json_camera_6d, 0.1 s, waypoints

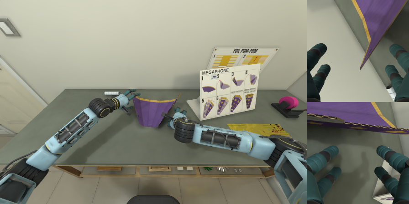R 129 87 591, 8 -8 99, 45 -89 -11, 54, tips 19 -35 131, 19 35 131, -19 35 131, -19 -35 131. L -128 -17 630, 45 -19 87, -51 74 43, 90, tips 18 53 131, 19 -53 131, -19 -53 131, -19 53 131. Base. Head 0 43. Camera 523, 0 -73 -68
{"right": {"position": [0.129, 0.087, 0.591], "rotation": [-0.892, -0.451, 0.032, 0.446, -0.889, -0.106], "gripper": 0.054, "thumb": [0.019, -0.035, 0.131], "index": [0.019, 0.035, 0.131], "middle": [-0.019, 0.035, 0.131], "ring": [-0.019, -0.035, 0.131]}, "left": {"position": [-0.128, -0.017, 0.630], "rotation": [0.731, 0.641, -0.236, -0.513, 0.744, 0.429], "gripper": 0.090, "thumb": [0.018, 0.053, 0.131], "index": [0.019, -0.053, 0.131], "middle": [-0.019, -0.053, 0.131], "ring": [-0.019, 0.053, 0.131]}, "base": [0.000, 0.000, 0.000], "head": [0.000, 0.750]}

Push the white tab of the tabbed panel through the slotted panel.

{"right": {"position": [0.119, 0.080, 0.598], "rotation": [-0.892, -0.451, 0.032, 0.445, -0.889, -0.106], "gripper": 0.054, "thumb": [0.019, -0.035, 0.131], "index": [0.019, 0.035, 0.131], "middle": [-0.019, 0.035, 0.131], "ring": [-0.019, -0.035, 0.131]}, "left": {"position": [-0.112, -0.019, 0.634], "rotation": [0.731, 0.640, -0.237, -0.513, 0.744, 0.429], "gripper": 0.091, "thumb": [0.018, 0.053, 0.132], "index": [0.019, -0.053, 0.131], "middle": [-0.019, -0.053, 0.131], "ring": [-0.019, 0.053, 0.131]}, "base": [0.000, 0.000, -0.001], "head": [0.000, 0.750]}
